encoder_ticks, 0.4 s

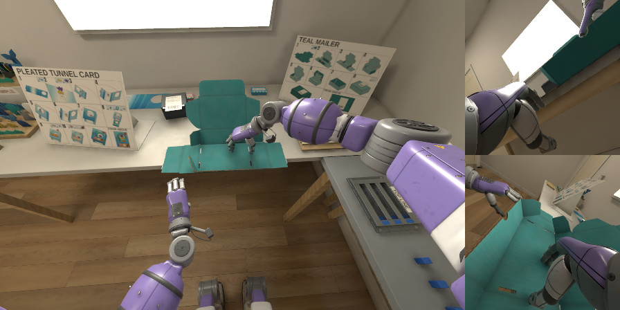R joints 89 32 -86 73 95 -47 -43, 547 -69 819, 0 -5 -100, 28 96 -5, 65, tips 15 6 124, 21 87 125, 4 87 125, -12 87 122. L joints -1 13 -24 102 -95 -41 105, 407 169 762, 69 17 -70, -68 -17 -72, 65, tips 15 -7 124, 21 -87 125, 4 -87 125, -12 -88 122. Torso joints 452. Base. Camera 148 -4 1329, 59 -4 -80, -7 -100 0
3057,2408,1065,2876,3132,1516,1560,65,15,6,124,21,87,125,4,87,125,-12,87,122,2041,2197,1776,3207,964,1584,3244,65,15,-7,124,21,-87,125,4,-87,125,-12,-88,122,452,0,0,2048

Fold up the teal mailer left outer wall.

3057,2399,1053,2860,3122,1507,1566,63,15,7,124,22,85,125,4,85,126,-12,87,122,2106,2204,1778,3142,981,1624,3271,65,15,-7,124,21,-87,125,4,-86,125,-12,-87,122,452,0,0,2048
